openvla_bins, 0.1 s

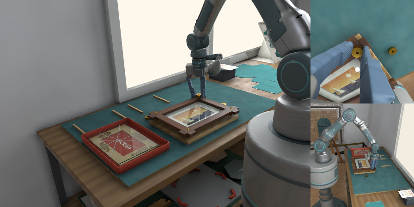R 213 -41 1267, 12 92 38, 96 -1 -28, 23. Base. Camera 557, -6 -91 -40

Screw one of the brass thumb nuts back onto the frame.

127 129 127 130 167 145 46 128 128 128
